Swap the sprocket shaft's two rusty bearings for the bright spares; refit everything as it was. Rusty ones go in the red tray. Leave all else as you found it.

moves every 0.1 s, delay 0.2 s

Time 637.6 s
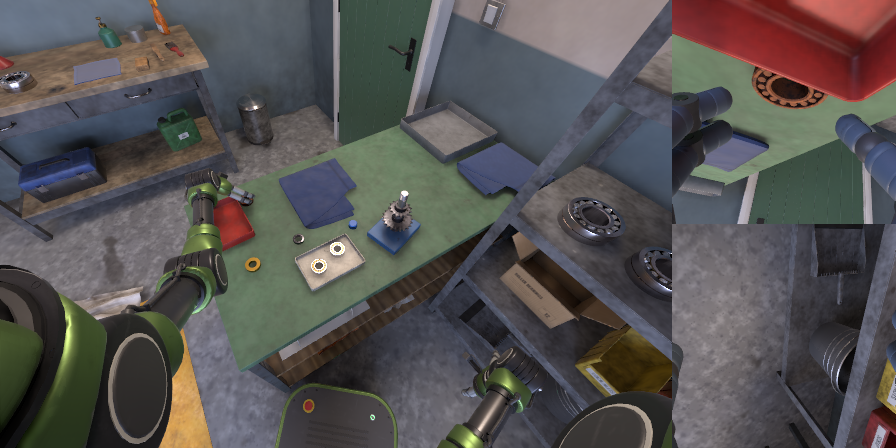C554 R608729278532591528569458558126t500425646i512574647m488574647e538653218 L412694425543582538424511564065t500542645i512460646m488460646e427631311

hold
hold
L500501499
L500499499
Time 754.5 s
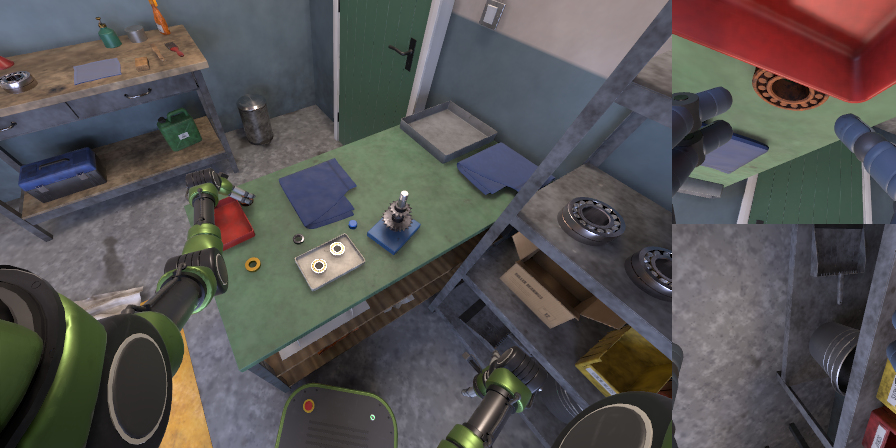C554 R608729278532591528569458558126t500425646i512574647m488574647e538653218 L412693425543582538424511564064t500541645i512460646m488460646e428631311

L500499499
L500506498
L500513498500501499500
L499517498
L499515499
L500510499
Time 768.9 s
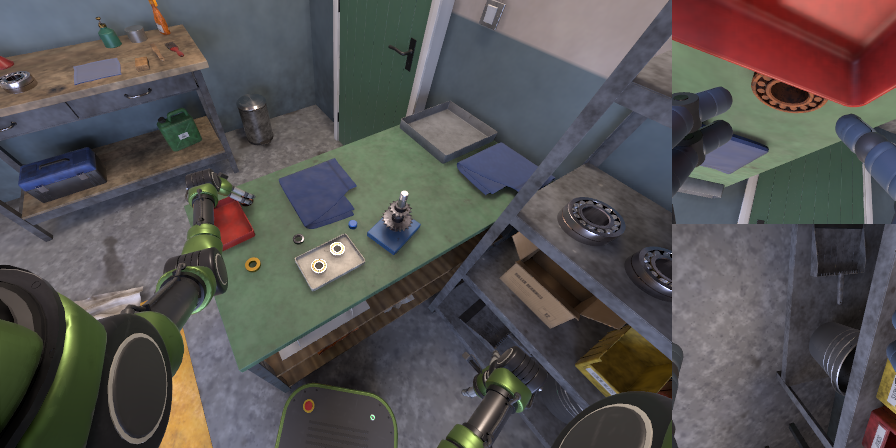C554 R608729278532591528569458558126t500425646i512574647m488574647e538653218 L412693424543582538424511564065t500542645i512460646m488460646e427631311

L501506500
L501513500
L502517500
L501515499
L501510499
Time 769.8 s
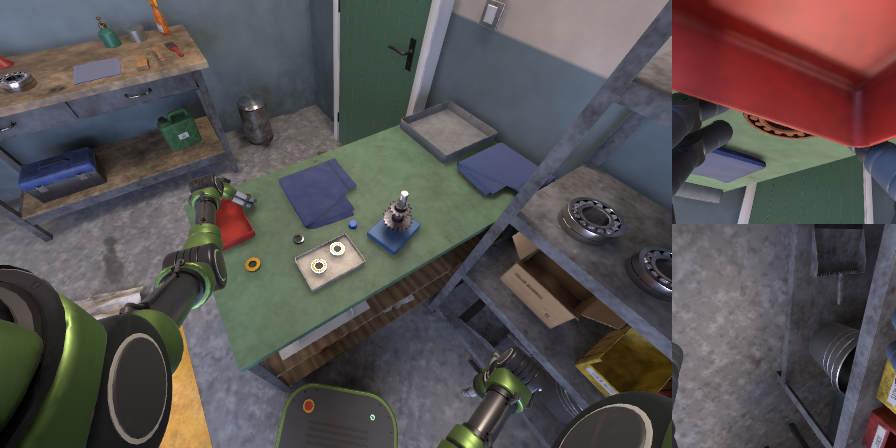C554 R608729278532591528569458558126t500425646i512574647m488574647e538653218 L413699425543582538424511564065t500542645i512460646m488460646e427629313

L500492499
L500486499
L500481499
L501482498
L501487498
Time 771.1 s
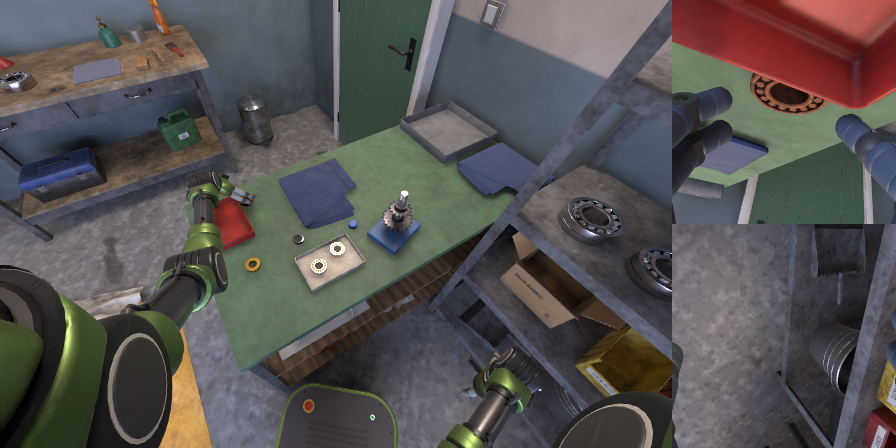C554 R608729278532591528569458558126t500425646i512574647m488574647e538653218 L413695425543582538424511564065t500542645i512460646m488460646e427630312

hold
hold
L500499499
hold
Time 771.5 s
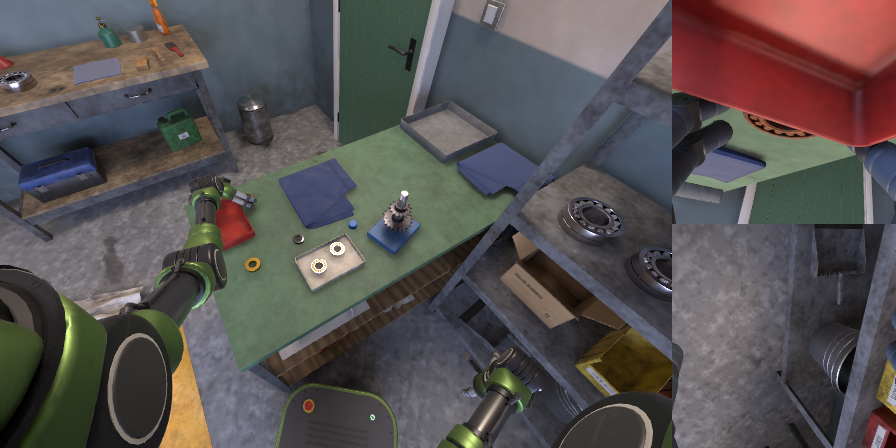C554 R608729278532591528569458558126t500425646i512574647m488574647e538653218 L413699425543582538424511564065t500542645i512460646m488460646e427629313

hold
L500492499
L500486499
L501481499
L501482498
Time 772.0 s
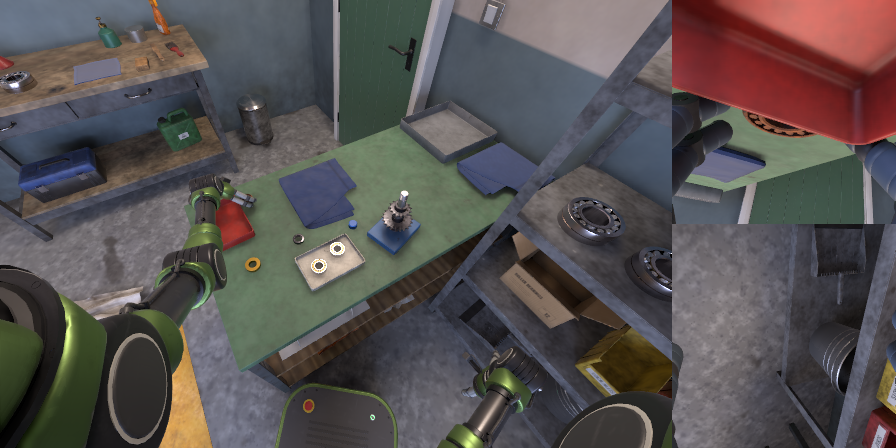C554 R608729278532591528569458558126t500425646i512574647m488574647e538653217 L413697425543582538424511564065t500542645i512460646m488460646e427630312

L501487498
hold
hold
hold
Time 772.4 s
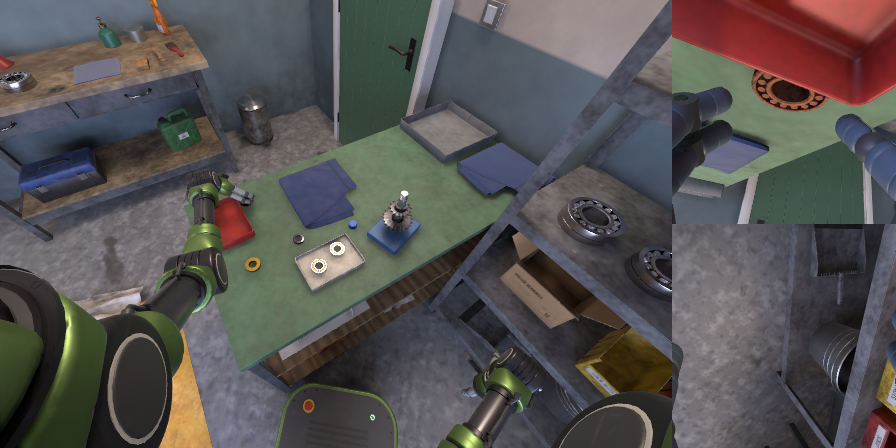C554 R608729278532591528569458558126t500425646i512574647m488574647e538653218 L413693425543582538424511564065t500542645i512460646m488460646e428631311

L501506500
L501513500
L501517499
L500515499
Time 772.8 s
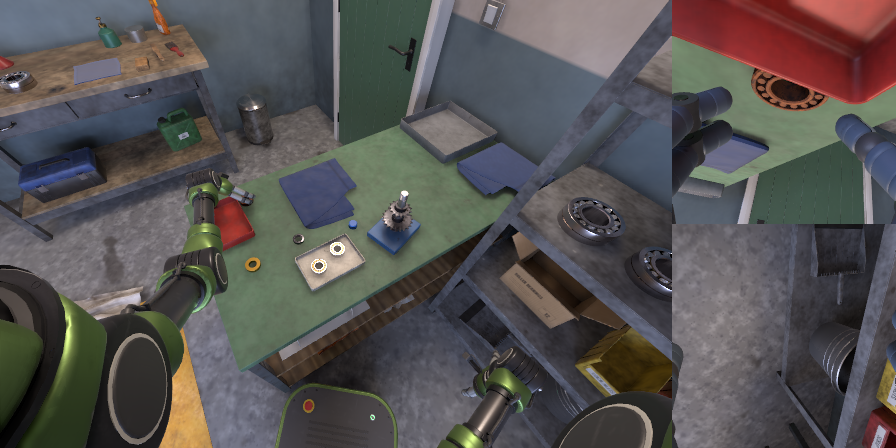C554 R608729278532591528569458558126t500425646i512574647m488574647e538653218 L413695425543582538424511564065t500542645i512460646m488460646e427630312

L500509499
L500504499
hold
hold
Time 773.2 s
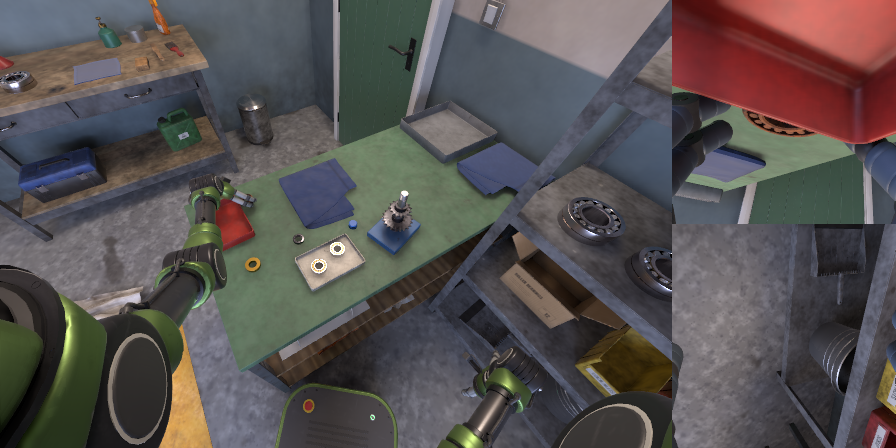C554 R608729278532591528569458558126t500425646i512574647m488574647e538653217 L413699425543582538424511564065t500542645i512460646m488460646e427629313

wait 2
L501492499
L501486499
L501481499
L501482498
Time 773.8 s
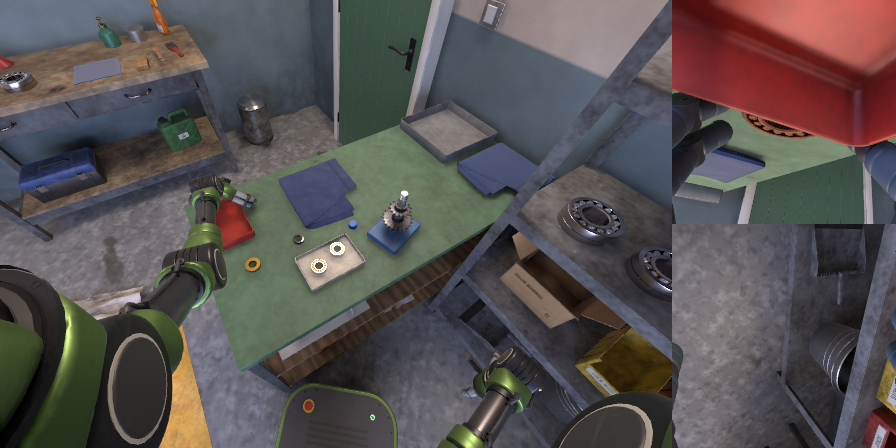C554 R608729278532591528569458558126t500425646i512574647m488574647e538653217 L413697425543582538424511564065t500542645i512460646m488460646e427630312

L501487498
L500492499
hold
hold
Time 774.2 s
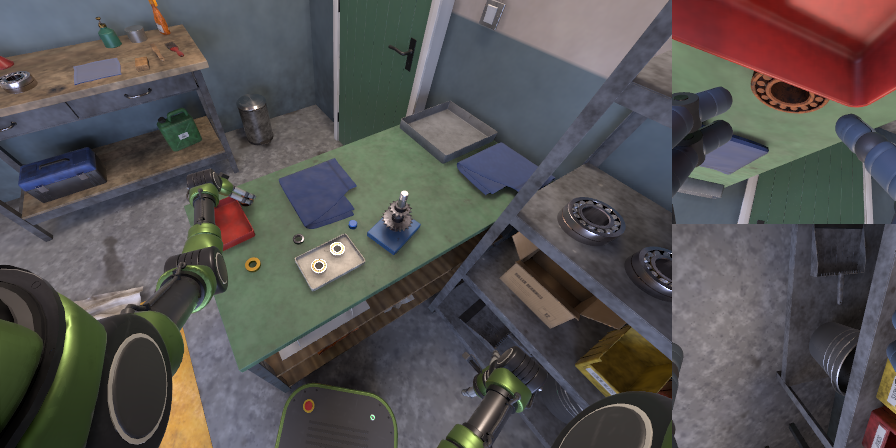C554 R608729278532591528569458558126t500425646i512574647m488574647e538653218 L413693425543582538424511564065t500542645i512460646m488460646e428631311

hold
hold
L500506498
L499514498
L499518497
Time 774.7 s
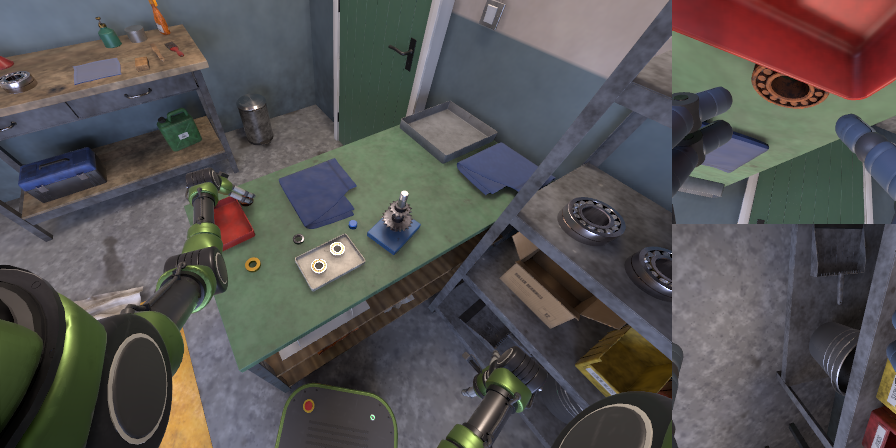C554 R608729278532591528569458558126t500425646i512574647m488574647e538653218 L413693425543582538424511564065t500542645i512460646m488460646e427631311

L499516498
L500510498
hold
hold
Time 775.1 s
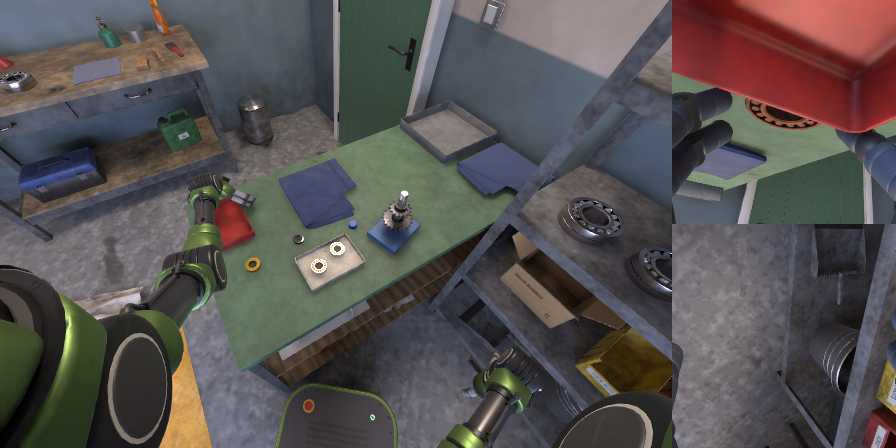C554 R608729278532591528569458558126t500425646i512574647m488574647e538653218 L412698425543582538424511564065t500542645i512460646m488460646e427629312

hold
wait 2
L501493499
L501486499
L501481499
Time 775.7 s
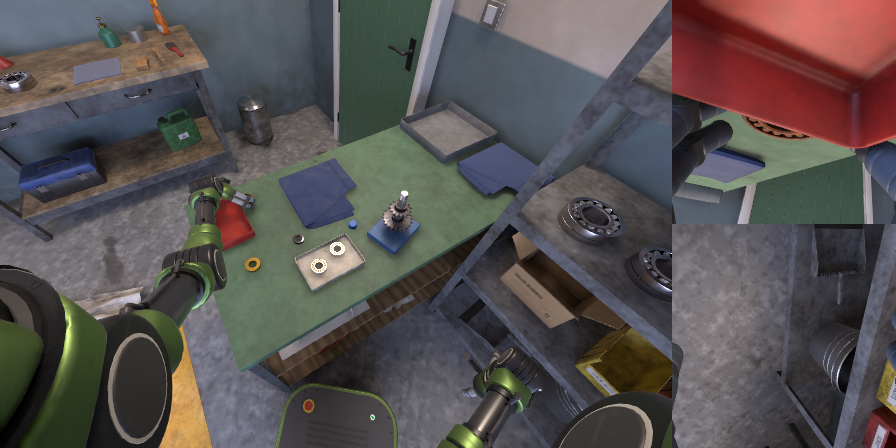C554 R608729278532591528569458558126t500425646i512574647m488574647e538653218 L412698425543582538424511564065t500542645i512460646m488460646e427630312

L500481499
L500486498
L500492499
hold
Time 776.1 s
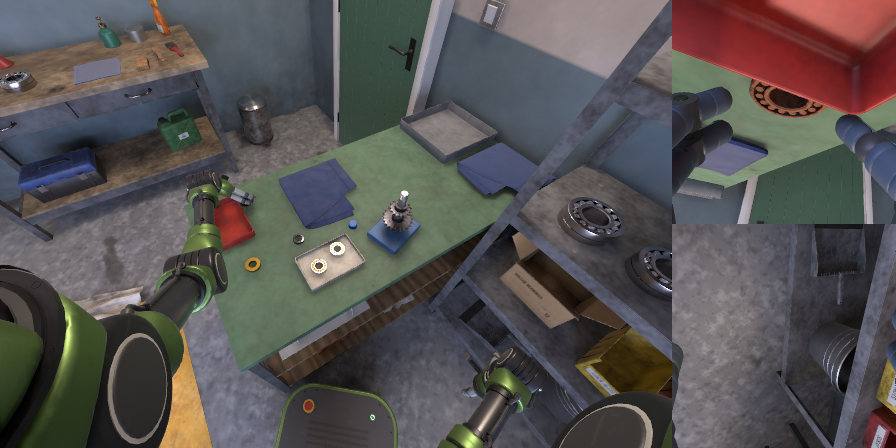C554 R608729278532591528569458558126t500425646i512574647m488574647e538653218 L412693425543582538424511564065t500542645i512460646m488460646e427631311

hold
L501506499
L501513499
L501517499
L501515499
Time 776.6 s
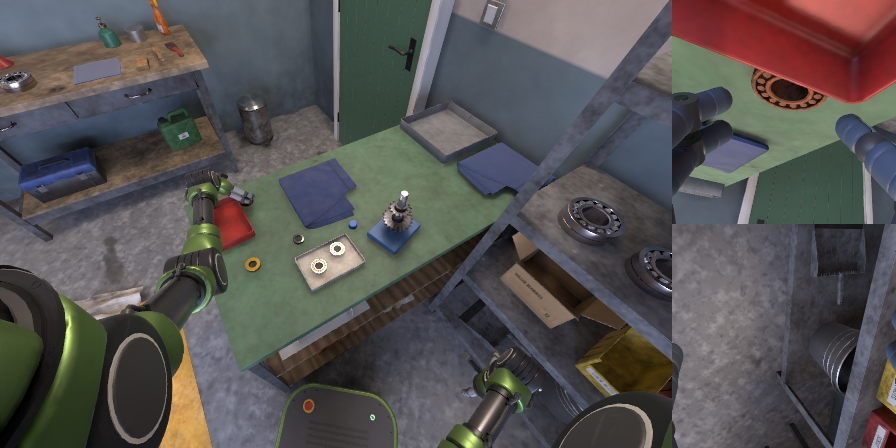C554 R608729278532591528569458558126t500425646i512574647m488574647e538653218 L412695425543582538424511564065t500542645i512460646m488460646e427631311

L501510499
hold
hold
hold
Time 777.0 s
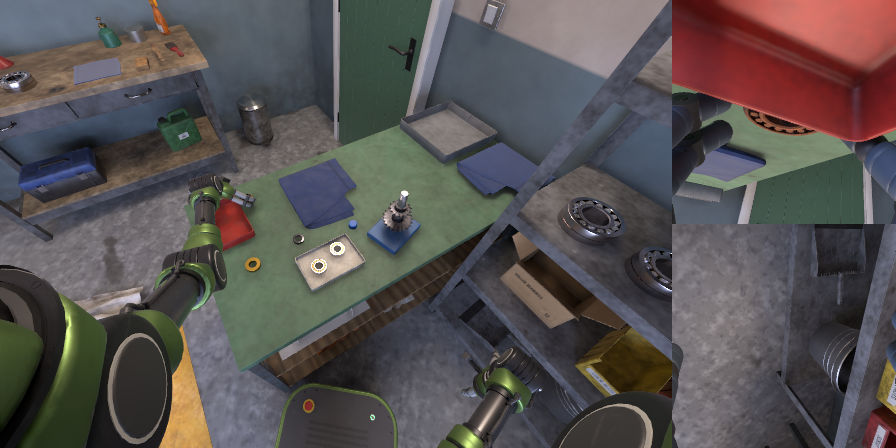C554 R608729278532591528569458558126t500425646i512574647m488574647e538653217 L412699425543582538424511564065t500542645i512460646m488460646e427629312

hold
L500492499
L500486499
L500481499
L501482498
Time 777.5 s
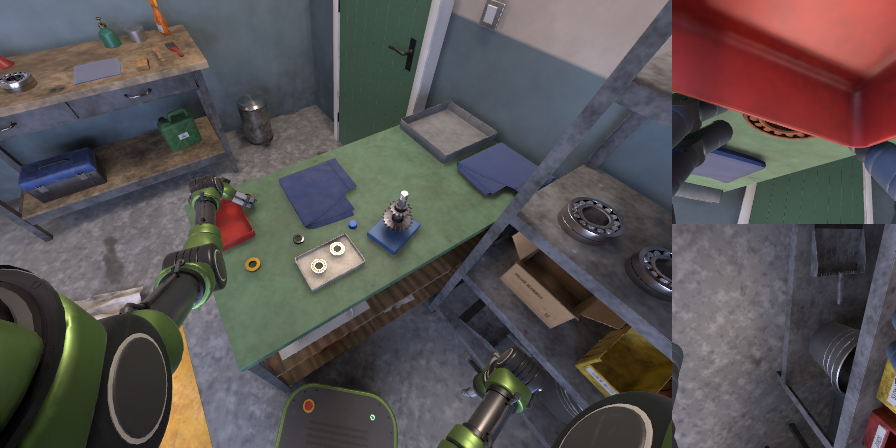C554 R608729278532591528569458558126t500425646i512574647m488574647e538653217 L412697425543582538424511564065t500542645i512460646m488460646e427630312

L501487498
hold
hold
hold
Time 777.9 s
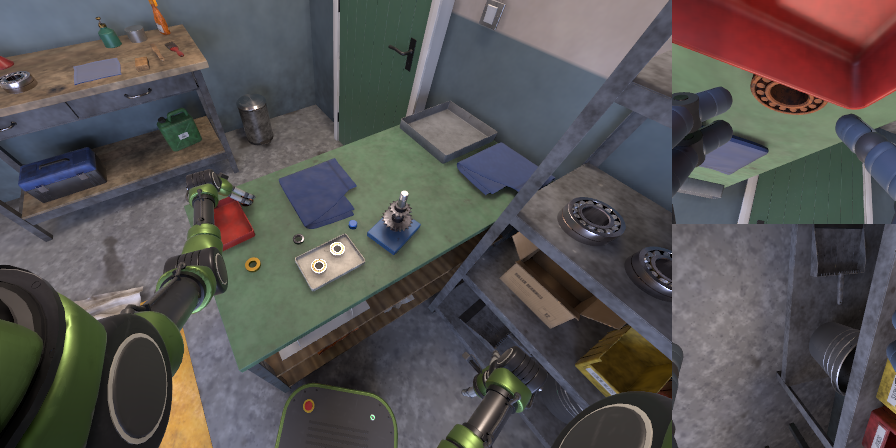C554 R608729278532591528569458558126t500425646i512574647m488574647e538653218 L412693425543582538424511564065t500542645i512460646m488460646e428631311

L501506500
L501513500
L501517499
L500515499
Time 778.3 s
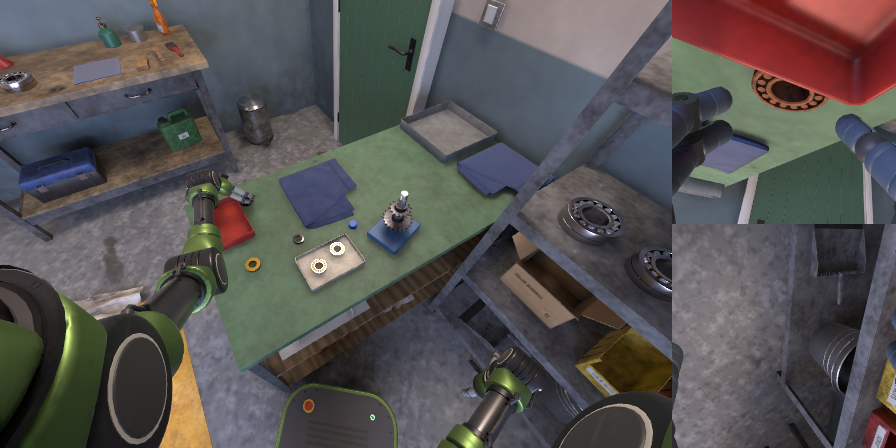C554 R608729278532591528569458558126t500425646i512574647m488574647e538653218 L413695425543582538424511564065t500542645i512460646m488460646e427631311

hold
L500504499
hold
hold
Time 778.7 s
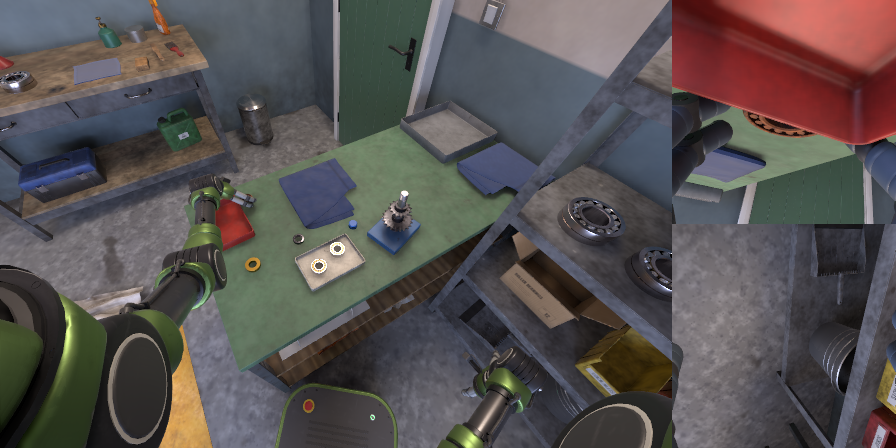C554 R608729278532591528569458558126t500425646i512574647m488574647e538653217 L413699425543582538424511564065t500542645i512460646m488460646e427629312

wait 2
L501492499
L501486499
L501481499
L501482498
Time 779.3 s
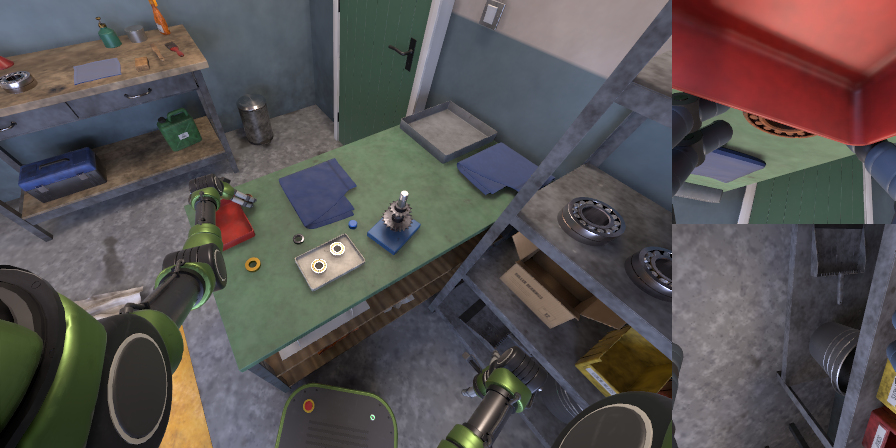C554 R608729278532591528569458558126t500425646i512574647m488574647e538653217 L413697425543582538424511564065t500542645i512460646m488460646e427630312

L501487498
L500492499
hold
hold
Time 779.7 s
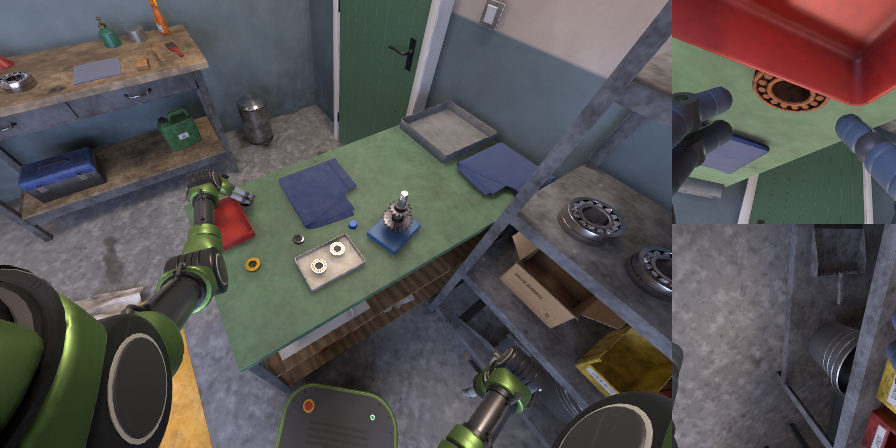C554 R608729278532591528569458558126t500425646i512574647m488574647e538653218 L413693425543582538424511564065t500542645i512460646m488460646e428631311

hold
hold
L500506499
L499514498
L499517498
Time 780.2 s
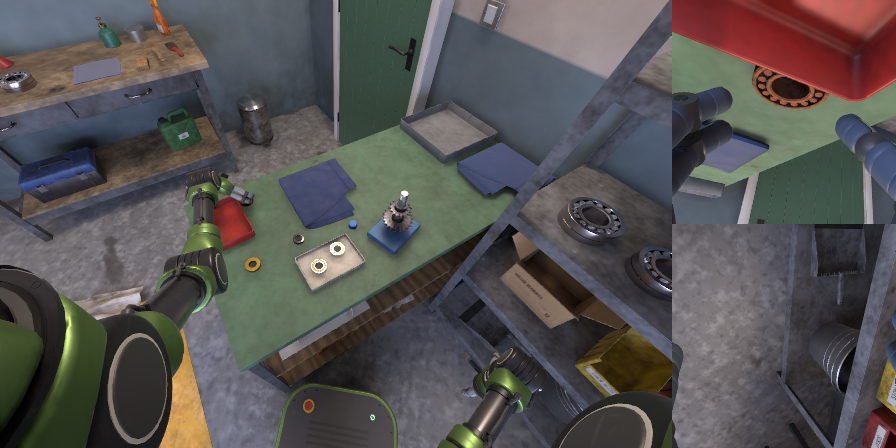C554 R608729278532591528569458558126t500425646i512574647m488574647e538653218 L412694425543582538424511564065t500542645i512460646m488460646e427631311

L500516498
hold
hold
hold
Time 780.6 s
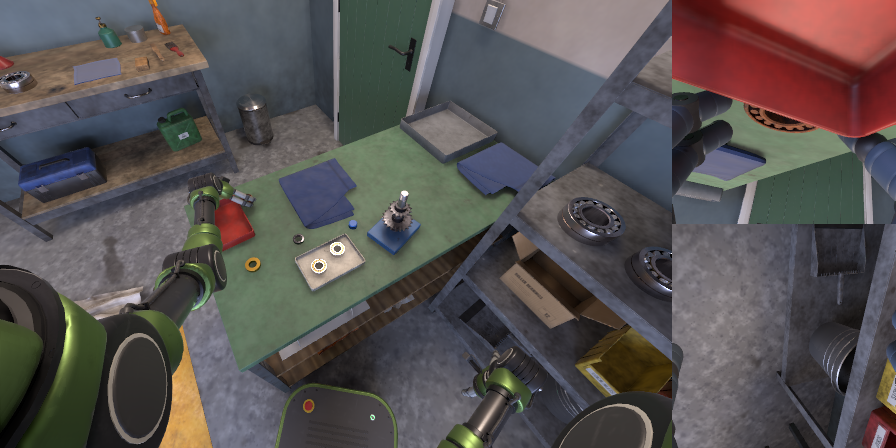C554 R608729278532591528569458558126t500425646i512574647m488574647e538653217 L412699425543582538424511564065t500542645i512460646m488460646e427630312

L500499499
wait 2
L500493499
L501486499
L501481499
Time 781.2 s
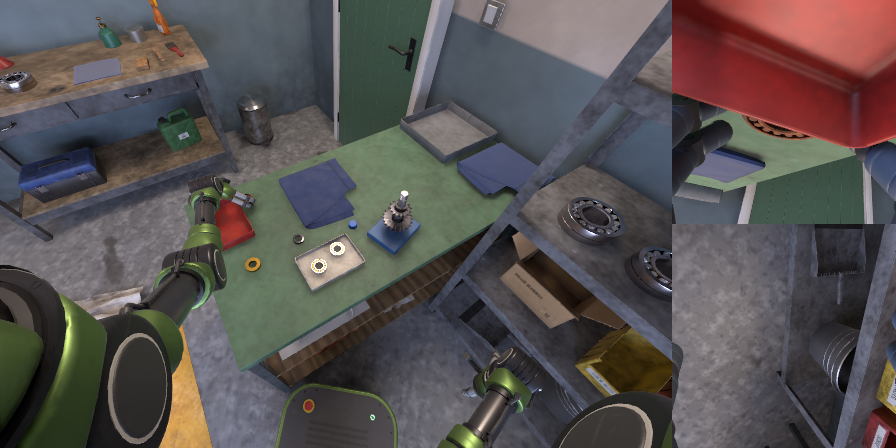C554 R608729278532591528569458558126t500425646i512574647m488574647e538653218 L412699425543582538424511564065t500542645i512460646m488460646e427630312

L501482498
L501487498
hold
hold
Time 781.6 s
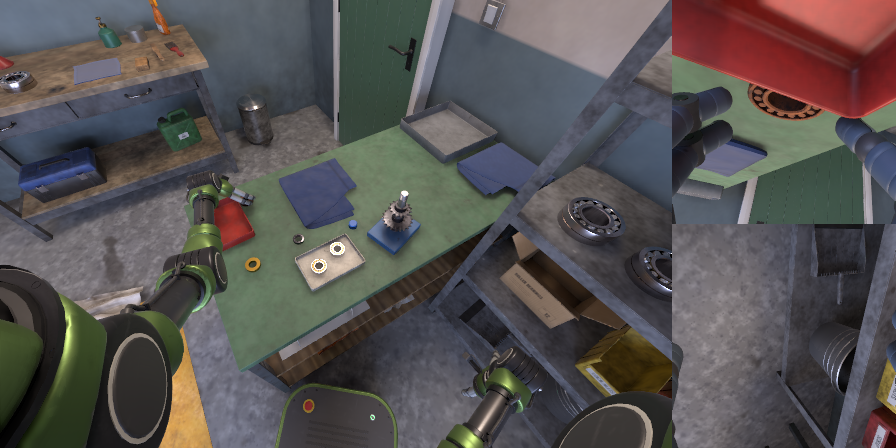C554 R608729278532591528569458558126t500425646i512574647m488574647e538653218 L412693425543582538424511564065t500542645i512460646m488460646e427631311

hold
hold
L500506499
L500513499
L501517499
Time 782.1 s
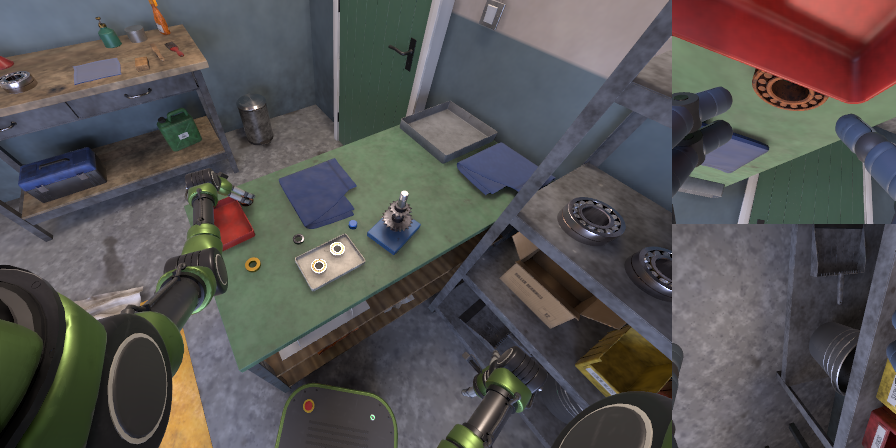C554 R608729278532591528569458558126t500425646i512574647m488574647e538653218 L412693425543582538424511564065t500542645i512460646m488460646e427631311

L501515499
L501510499
hold
hold
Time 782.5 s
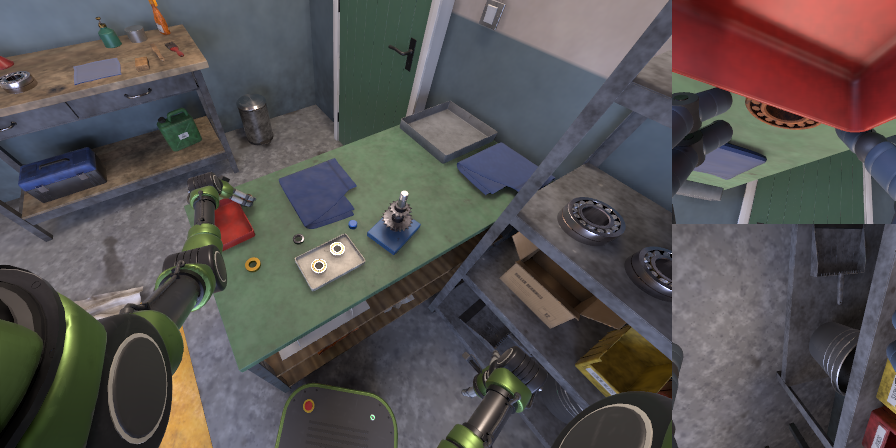C554 R608729278532591528569458558126t500425646i512574647m488574647e538653217 L412699425543582538424511564065t500542645i512460646m488460646e427630312

hold
hold
L500492499
L500486499
L500481499
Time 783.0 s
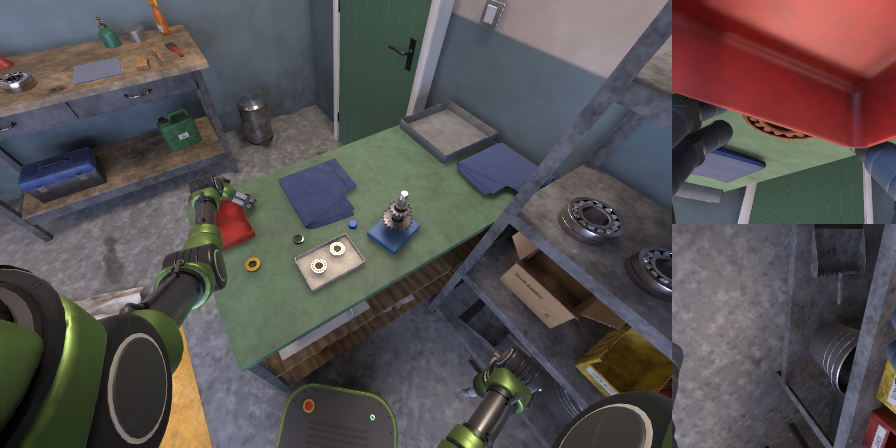C554 R608729278532591528569458558126t500425646i512574647m488574647e538653218 L412699425543582538424511564065t500542645i512460646m488460646e427630312

L501482498
L501487498
L501492499
hold
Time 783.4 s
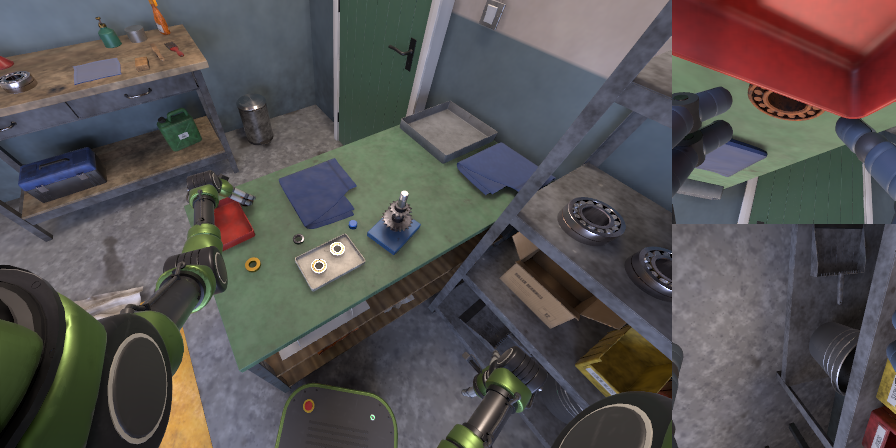C554 R608729278532591528569458558126t500425646i512574647m488574647e538653218 L412694425543582538424511564065t500542645i512460646m488460646e427631311

hold
L501506500
L501513500500501499500
L501517500
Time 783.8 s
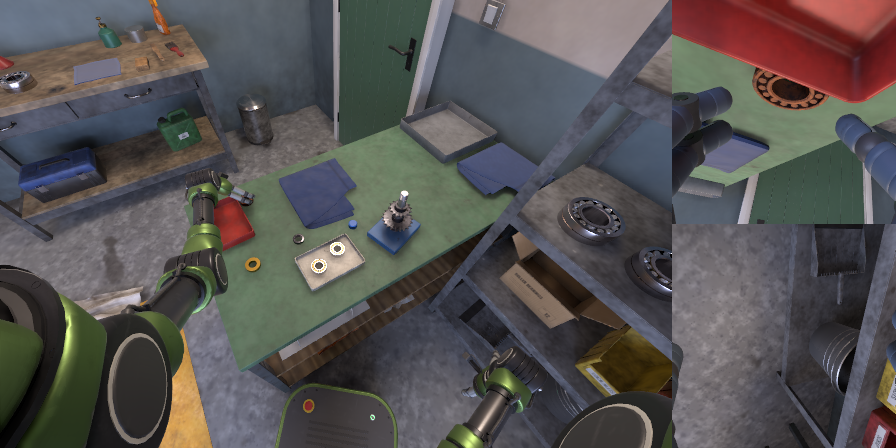C554 R608729278532591528569458558126t500425646i512574647m488574647e538653218 L412693425543582538424511564065t500542645i512460646m488460646e427631311

L500515499
L500510499
hold
hold
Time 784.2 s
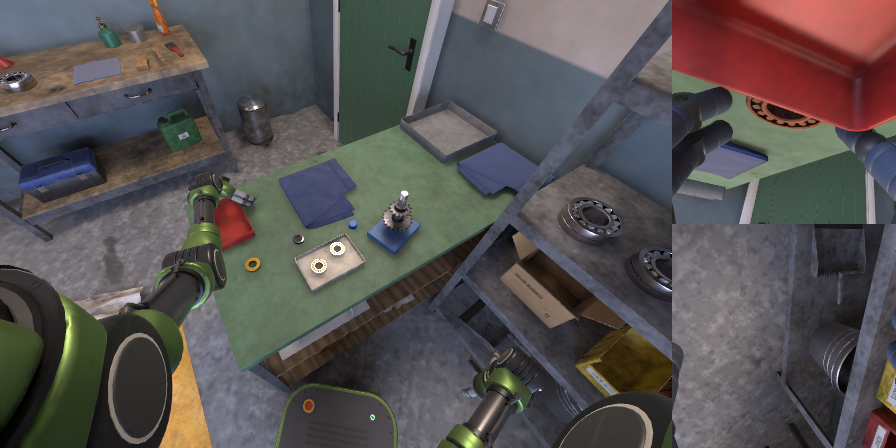C554 R608729278532591528569458558126t500425646i512574647m488574647e538653217 L413698425544582537425512565065t500542645i512460646m488460646e427629313

hold
hold
L501493499
L501486499
L501481499
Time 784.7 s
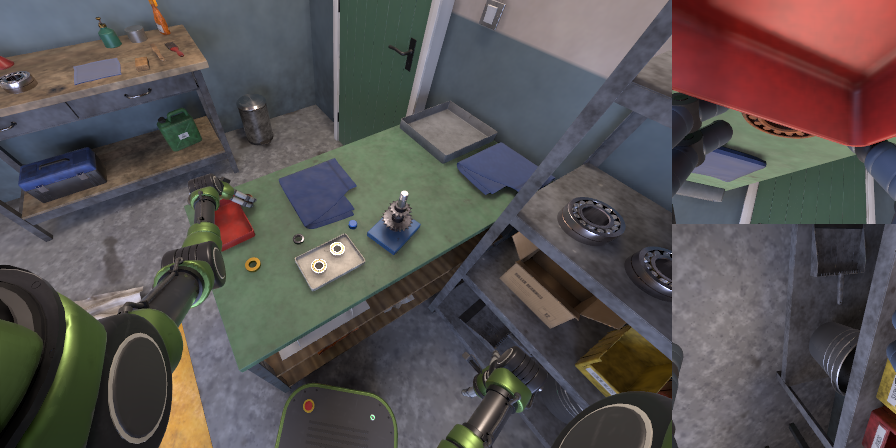C554 R608729278532591528569458558126t500425646i512574647m488574647e538653218 L412699425544582537425511565065t500542645i512460646m488460646e427629313

L500481498
L500487498
hold
hold
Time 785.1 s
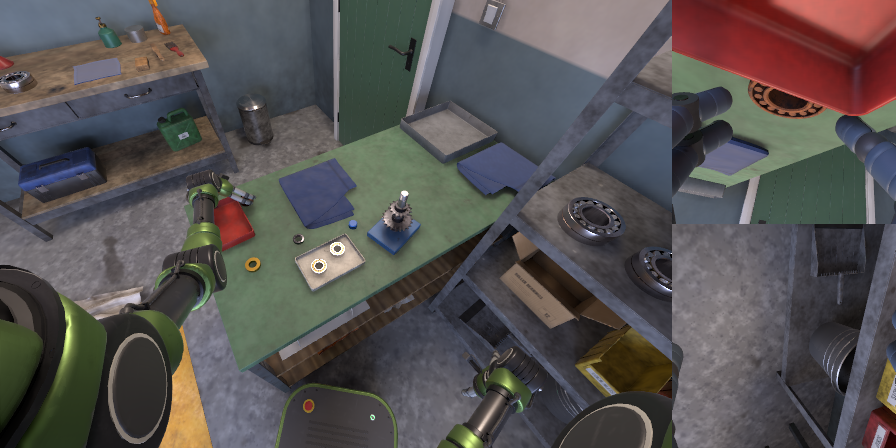C554 R608729278532591528569458558126t500425646i512574647m488574647e538653218 L413694425544582537424511565065t500542645i512460646m488460646e427630311

hold
L500506499
L500513498500499501500
L500516498
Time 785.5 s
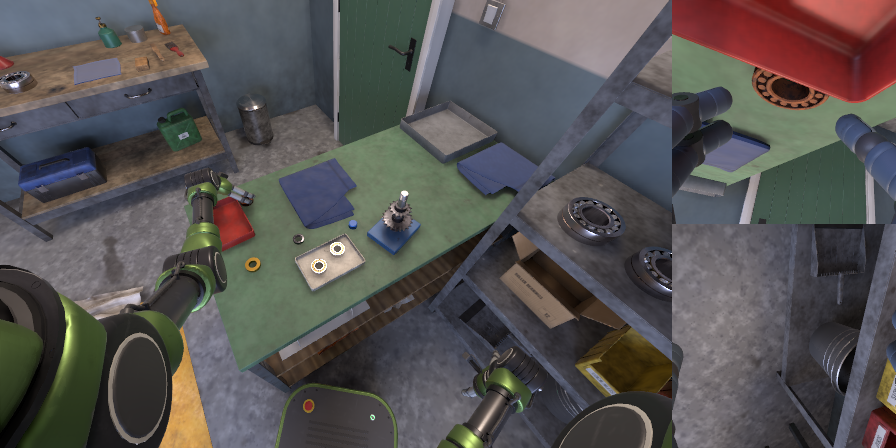C554 R608729278532591528569458558126t500425646i512574647m488574647e538653218 L412694425544582537424511565065t500542645i512460646m488460646e427630311

L501515498
hold
L501504499
hold
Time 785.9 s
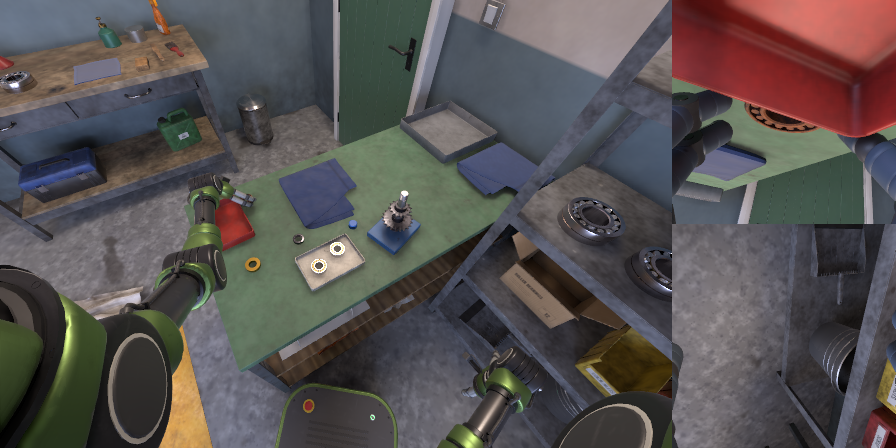C554 R608729278532591528569458558126t500425646i512574647m488574647e538653218 L412699425543582537424511564065t500542645i512460646m488460646e427630312

L500499499
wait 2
L500493499
L500486499
L501481499
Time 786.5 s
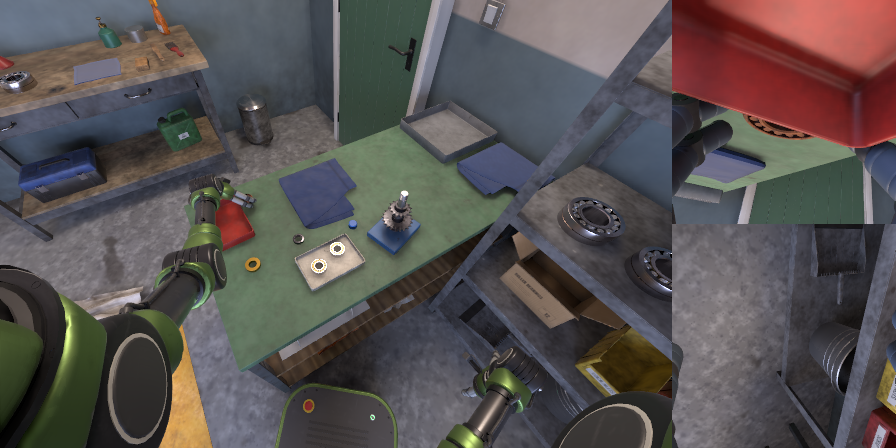C554 R608729278532591528569458558126t500425646i512574647m488574647e538653218 L412699425543582537424511564065t500542645i512460646m488460646e427629312

L501482498
L501487498
hold
hold
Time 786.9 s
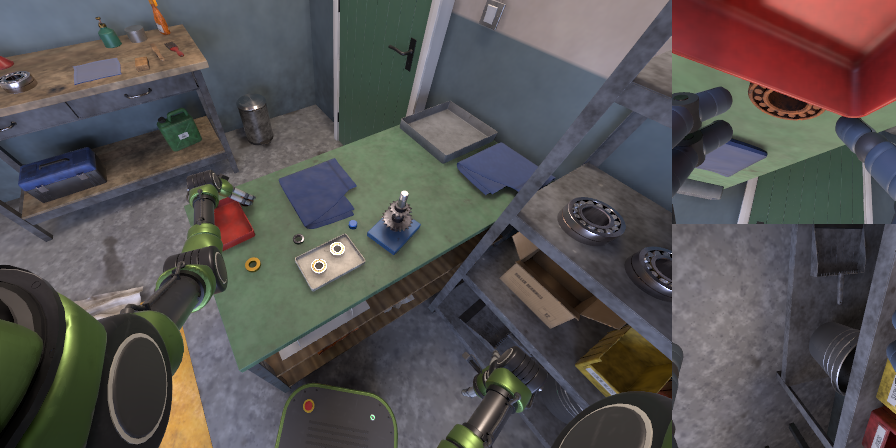C554 R608729278532591528569458558126t500425646i512574647m488574647e538653218 L412694425543582538424511564065t500542645i512460646m488460646e427631311

hold
L501506500
L502513501
L502517501
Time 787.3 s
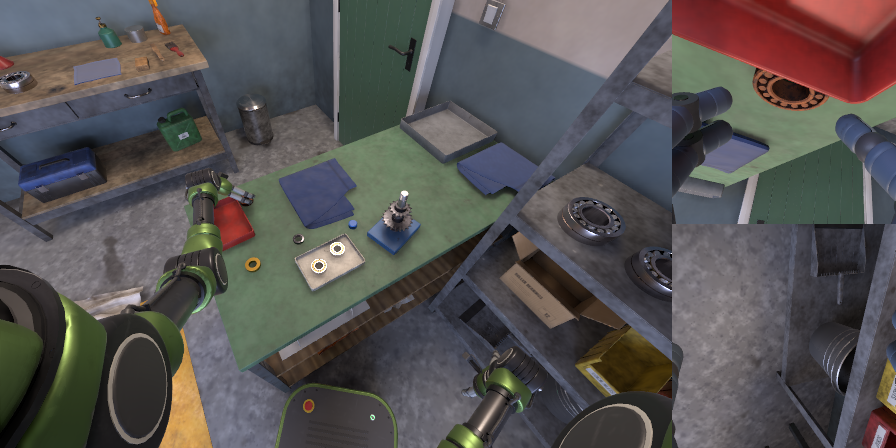C554 R608729278532591528569458558126t500425646i512574647m488574647e538653218 L412693425543582537424511564065t500542645i512460646m488460646e427631311

L501515500
L501510499
hold
hold
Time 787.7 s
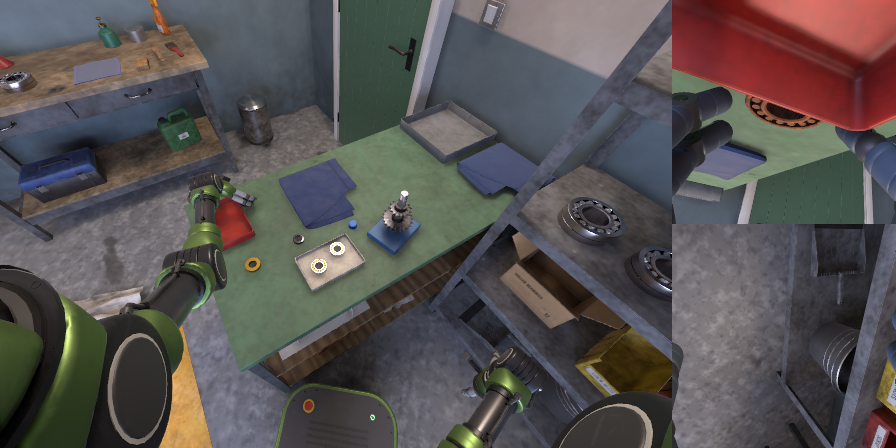C554 R608729278532591528569458558126t500425646i512574647m488574647e538653217 L413698425543582537424511564065t500542645i512460646m488460646e427629313

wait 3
Lt500499500
hold
hold
L501493499
L501487499t500499501
L500482499
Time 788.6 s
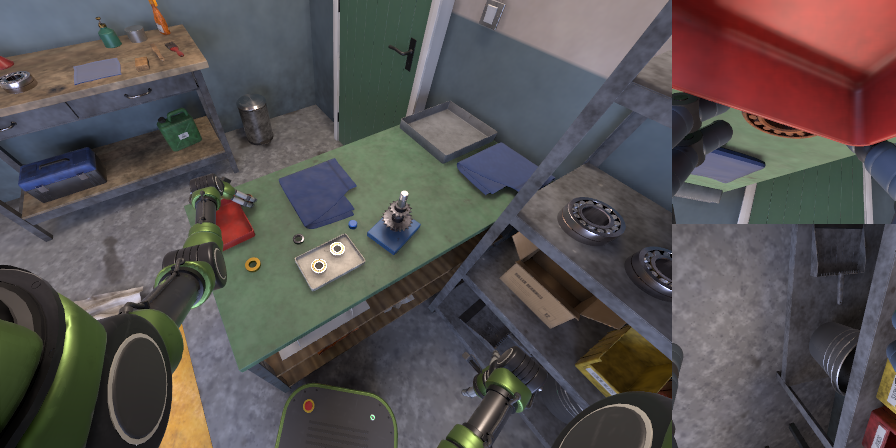C554 R608729278532591528569458558126t500425646i512574647m488574647e538653218 L413699425543582537424511564064t500542645i512460646m488460646e427629313

L500481499
L500486498t500501499
Lt500501499
hold
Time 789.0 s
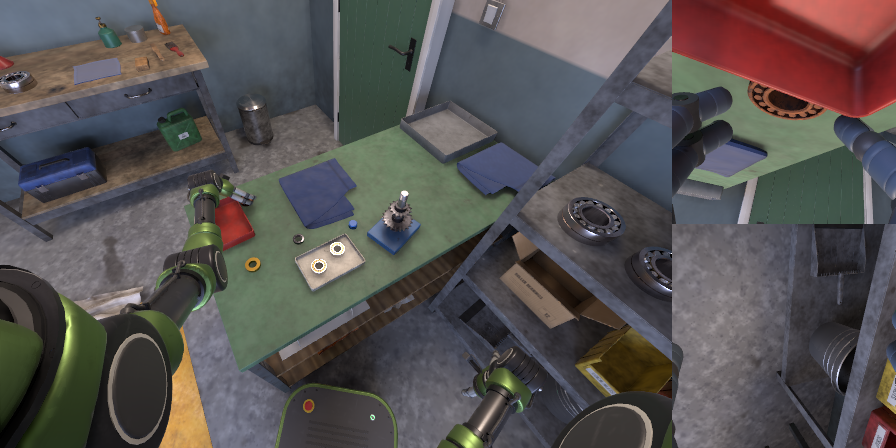C554 R608729278532591528569458558126t500425646i512574647m488574647e538653218 L413693425543582538424511564064t500541646i512460646m488460646e427630312

hold
hold
L500506499
L499513498501500500500
L499517498
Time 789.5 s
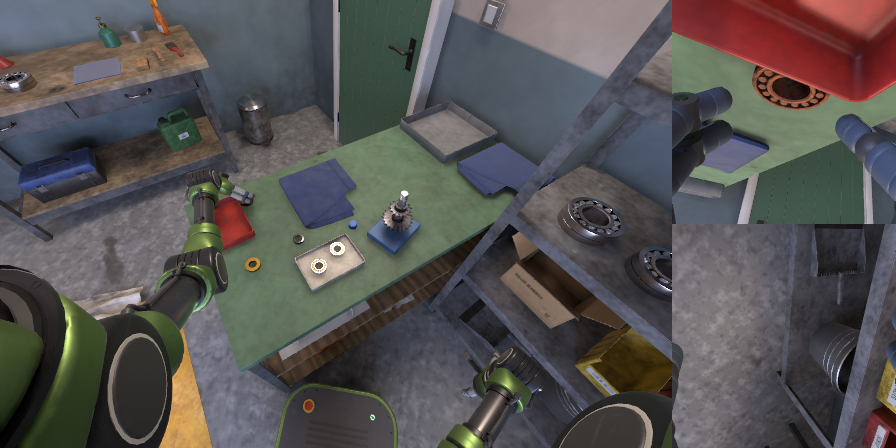C554 R608729278532591528569458558126t500425646i512574647m488574647e538653218 L413693425543582537424511564065t500542645i512460646m488460646e428631311

L500515498
L500509498
L501504499
hold
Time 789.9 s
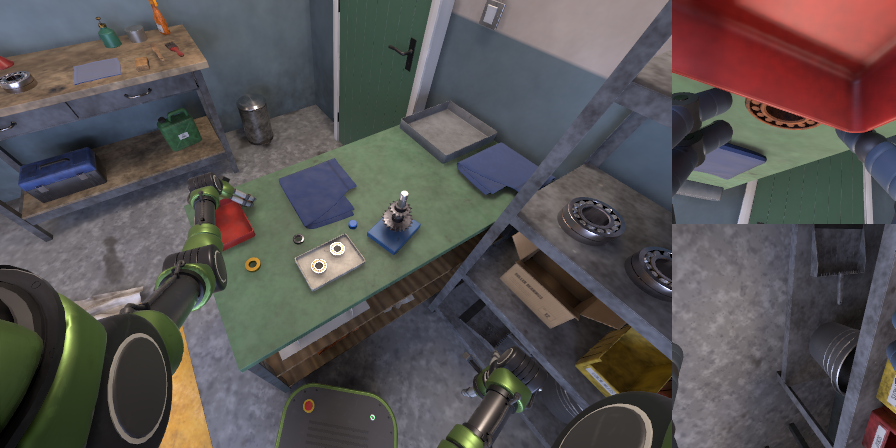C554 R608729278532591528569458558126t500425646i512574647m488574647e538653218 L413699425543582538424511564065t500542645i512460646m488460646e427630312

hold
hold
L500493499
L500487499t500500501
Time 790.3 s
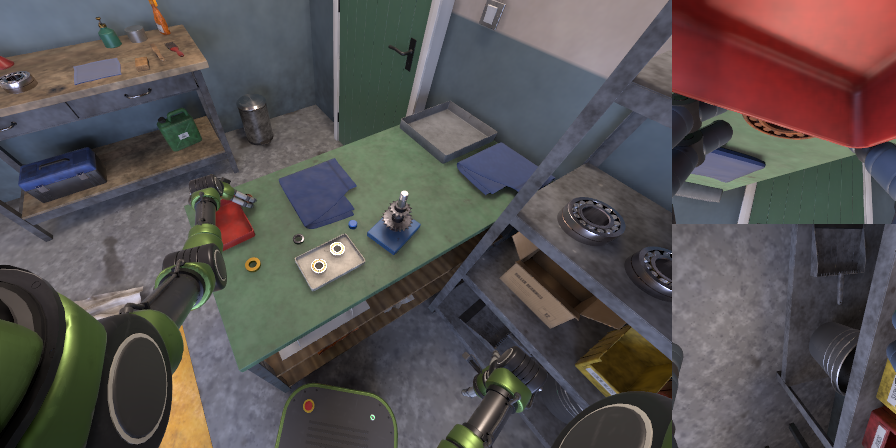C554 R608729278532591528569458558126t500425646i512574647m488574647e538653218 L413699425543582538424510564065t500542645i512460646m488460646e427630312

L500482499
L501482498
L501486498
hold
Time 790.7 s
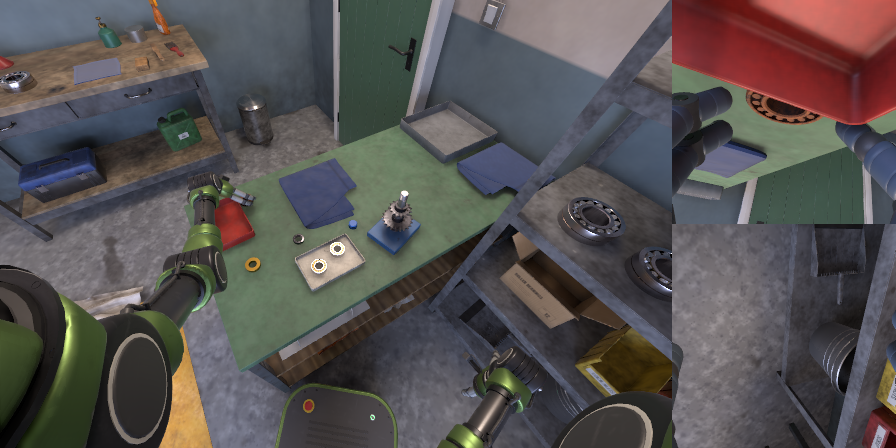C554 R608729278532591528569458558126t500425646i512574647m488574647e538653218 L412695425543582538424510564065t500542646i512460646m488460646e427631311

Lt500500499
hold
hold
L500506499
L500513499
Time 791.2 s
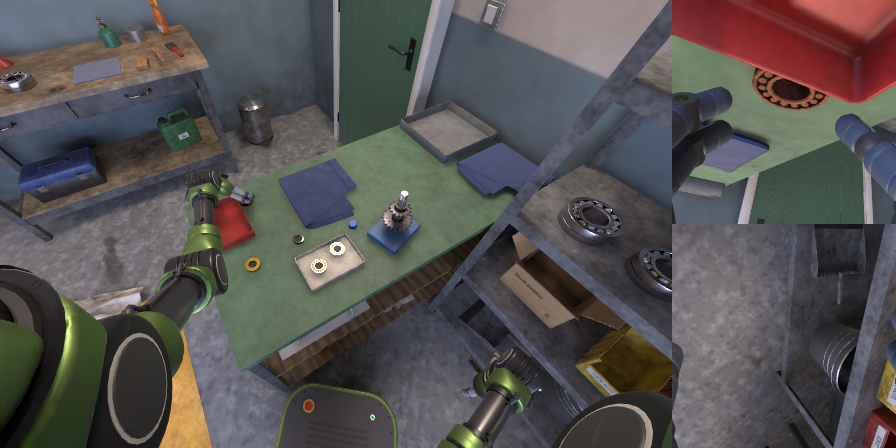C554 R608729278532591528569458558126t500425646i512574647m488574647e538653218 L413693425543582538424511564064t500542645i512460646m488460646e428631311

L500517499
L500515499
hold
L500504498
